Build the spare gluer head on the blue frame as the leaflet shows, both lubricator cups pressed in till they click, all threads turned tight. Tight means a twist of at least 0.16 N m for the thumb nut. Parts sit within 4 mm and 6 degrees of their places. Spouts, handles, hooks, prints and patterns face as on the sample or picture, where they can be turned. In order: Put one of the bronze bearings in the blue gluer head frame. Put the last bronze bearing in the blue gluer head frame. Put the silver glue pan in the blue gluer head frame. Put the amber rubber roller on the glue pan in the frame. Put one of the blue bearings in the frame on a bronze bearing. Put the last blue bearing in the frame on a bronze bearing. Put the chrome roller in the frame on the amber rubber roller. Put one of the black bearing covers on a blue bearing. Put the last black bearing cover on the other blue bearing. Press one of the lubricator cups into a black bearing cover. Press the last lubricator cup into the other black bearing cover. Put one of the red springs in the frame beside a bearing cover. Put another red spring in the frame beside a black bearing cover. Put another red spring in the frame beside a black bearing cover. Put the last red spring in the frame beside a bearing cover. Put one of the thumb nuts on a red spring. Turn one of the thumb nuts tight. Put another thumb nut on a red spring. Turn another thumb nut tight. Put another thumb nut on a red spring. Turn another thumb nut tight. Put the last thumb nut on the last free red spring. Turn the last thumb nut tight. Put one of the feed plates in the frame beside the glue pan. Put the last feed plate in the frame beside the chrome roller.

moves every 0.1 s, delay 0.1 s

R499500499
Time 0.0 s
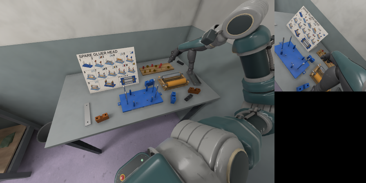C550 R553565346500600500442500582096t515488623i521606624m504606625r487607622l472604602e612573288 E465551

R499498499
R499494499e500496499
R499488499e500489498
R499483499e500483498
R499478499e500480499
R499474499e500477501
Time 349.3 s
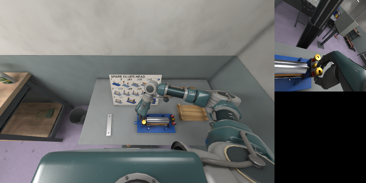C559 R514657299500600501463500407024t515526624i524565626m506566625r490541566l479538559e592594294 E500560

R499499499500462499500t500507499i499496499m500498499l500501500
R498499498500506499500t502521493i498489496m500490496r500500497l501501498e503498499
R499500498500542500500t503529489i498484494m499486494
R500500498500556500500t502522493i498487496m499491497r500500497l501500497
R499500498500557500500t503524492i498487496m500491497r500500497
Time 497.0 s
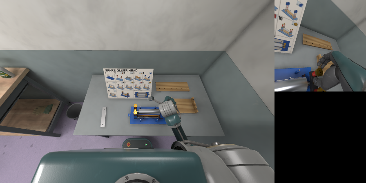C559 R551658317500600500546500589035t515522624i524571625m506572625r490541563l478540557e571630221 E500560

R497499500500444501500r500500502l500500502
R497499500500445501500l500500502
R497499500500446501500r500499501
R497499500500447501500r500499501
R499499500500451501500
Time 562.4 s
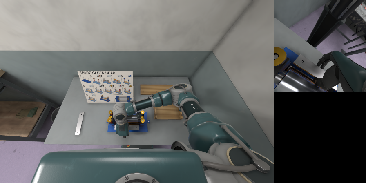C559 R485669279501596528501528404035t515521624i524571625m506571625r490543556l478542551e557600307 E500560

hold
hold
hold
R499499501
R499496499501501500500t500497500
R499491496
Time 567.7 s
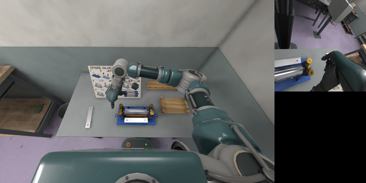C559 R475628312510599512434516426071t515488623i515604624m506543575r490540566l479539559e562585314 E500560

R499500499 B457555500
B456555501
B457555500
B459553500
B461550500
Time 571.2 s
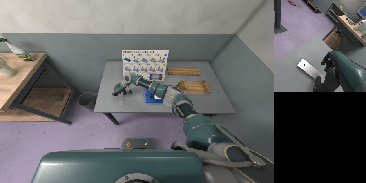C559 R466677347501600499401501485020t516523606i517571606m506544572r490540565l479539558e550604305 E500560

R498513503t500492501r500500502l500500502
R499504500m500500503
R499500499501500500500
hold
R499500499
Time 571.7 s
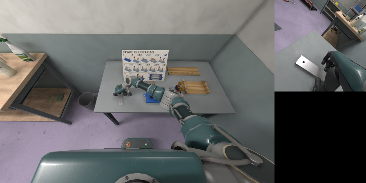C559 R466682348500600500401500490028t516517606i517576607m506543574r490540566l478539560e546607302 E500560

R497503501
R496508502t500501500i500499500
R495514503500501500500
R496517503
R497514501
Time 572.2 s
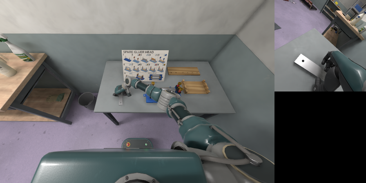C559 R464686350500600500400500491027t516518606i517576607m506543574r490540566l478539560e543607302 E500560

R499509499
R500504499
hold
hold
Rt500502500i500498501
Rt500505500i500496501
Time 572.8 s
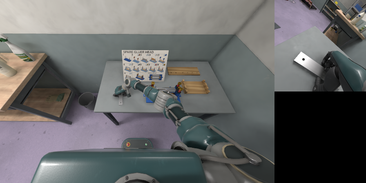C559 R464689351500600500400500491026t516518606i517575607m506543574r490540566l478539560e538608301 E500560

hold
Rt500499500i500495500
R501502498t500497500i501495500
hold
Ri500498501
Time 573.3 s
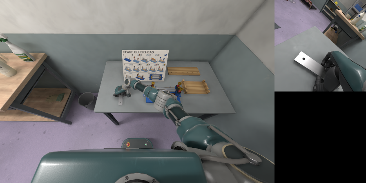C559 R464689351499600500400499491021t516521606i517570607m506543574r490540566l478539560e538608301 E500560

Rt500504499i500497499m500500499r500500499l501500499
Rt501510498i501492497m500500497r500500497l501500497
Rt501514497i502488496
Ri502489496m500500497r500500497l501500497
Rt501513497i502487495m500500497r500500497
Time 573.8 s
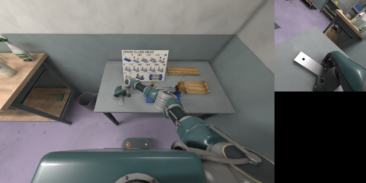C559 R464689351500600500400500491018t516523606i517568607m506543572r490540563l479539557e538608301 E500560

Rm500500497r500500497l500500498
Rt501512496m500500497r500500497l500500498
hold
R500501499m500500497r500501497l500501498
R501496499
R502488499m500500497l500501498
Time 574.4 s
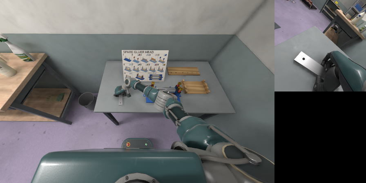C559 R464689351500600500400500491017t517523607i517568607m506544566r490540558l479540553e539608301 E500560

R508473499501501500500
R516462499t501512495i503486494m500501498r499501499l500501499
R526456499500501500500e545486508
R532456500499502500500e545483507
R536458500r500502499
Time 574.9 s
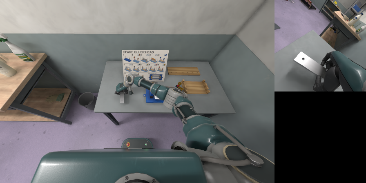C559 R470675350500600501400500492018t517524607i518568608m506544563r490541556l478541551e553605304 E500560

R537460500500501500500
R538461500500501500500
R539462500500502500500
R540462500
R539462500499501500500
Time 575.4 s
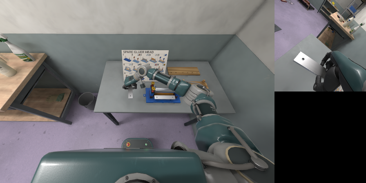C559 R490655351500600501400500495018t517524607i518568608m506545563r490543556l478541551e576596303 E500560

R539462500499501499500e532479493
R539462500499502499500e531478492
R539462500e530478490
R539463500500501500500
R540464500500501500500
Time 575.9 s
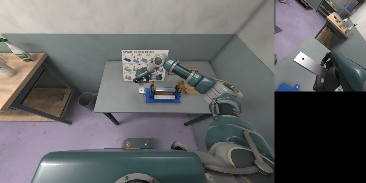C559 R511635351500600500400500498018t517524607i518568608m506545563r490543556l478541551e593586298 E500560

R540469500500502500500
R535486500
R526504500
R514521500
R504530500
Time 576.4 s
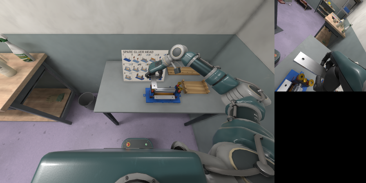C559 R530624352500600501400500500018t517524607i518568608m506545563r490543556l478541551e604580291 E500560

R499535499
R498534498
R499528498e496508499
R499519499
R499509499500501500500
